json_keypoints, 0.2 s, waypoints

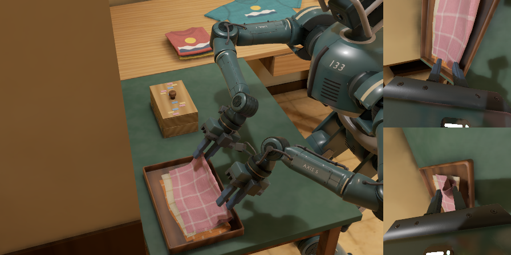R 532 55 69, 65 1 -76, -76 -1 -65, 26. L 525 255 69, 64 0 -77, -77 0 -64, 27. Base. Camera 835 1088 1062, -20 -75 -63, -96 28 -3
{"right": {"points": [454.4, 54.2, 160.8, 549.6, 55.1, 84.2, 514.4, 54.6, 54.3]}, "left": {"points": [448.0, 254.2, 160.6, 507.4, 254.7, 53.7, 543.2, 254.6, 83.9]}, "base": [0.0, 0.0, 0.000]}

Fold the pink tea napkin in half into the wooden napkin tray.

{"right": {"points": [444.8, 56.9, 180.8, 542.6, 57.9, 106.4, 502.1, 57.4, 72.1]}, "left": {"points": [437.3, 257.6, 179.6, 495.7, 257.4, 71.6, 535.7, 257.6, 106.1]}, "base": [0.2, -0.2, 0.000]}
